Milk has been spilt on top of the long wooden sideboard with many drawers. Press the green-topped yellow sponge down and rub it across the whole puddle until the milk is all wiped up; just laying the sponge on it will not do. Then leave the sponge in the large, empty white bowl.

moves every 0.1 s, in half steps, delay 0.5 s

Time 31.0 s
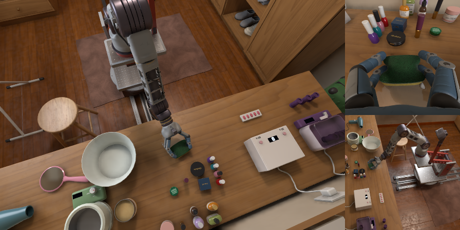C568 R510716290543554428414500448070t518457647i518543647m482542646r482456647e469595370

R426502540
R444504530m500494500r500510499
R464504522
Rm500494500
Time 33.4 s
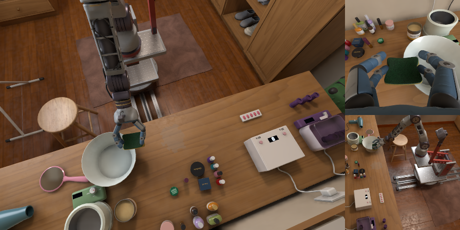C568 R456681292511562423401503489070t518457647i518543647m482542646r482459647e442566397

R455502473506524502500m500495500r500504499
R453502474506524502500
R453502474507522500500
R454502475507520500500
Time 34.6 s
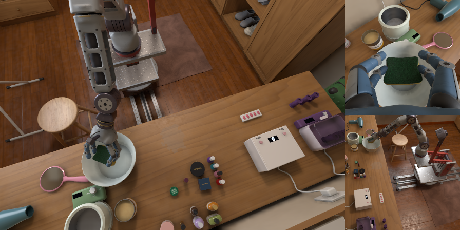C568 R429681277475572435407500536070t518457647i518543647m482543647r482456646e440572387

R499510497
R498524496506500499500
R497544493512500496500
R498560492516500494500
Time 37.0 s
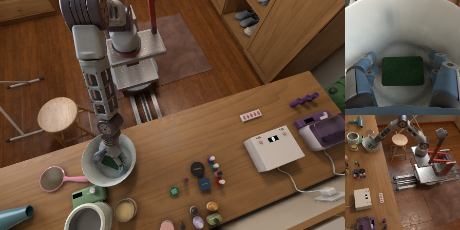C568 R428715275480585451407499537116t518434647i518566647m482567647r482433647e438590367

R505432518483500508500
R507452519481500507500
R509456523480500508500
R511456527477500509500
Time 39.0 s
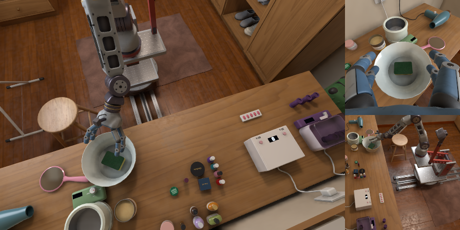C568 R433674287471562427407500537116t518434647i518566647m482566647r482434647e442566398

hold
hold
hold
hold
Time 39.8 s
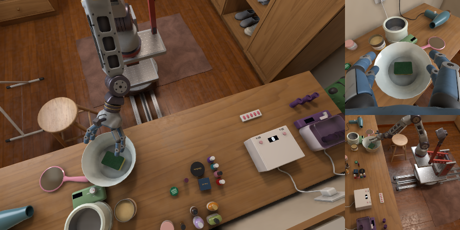C568 R433674287471562427407500537116t518434647i518566647m482566647r482434647e442566398

done
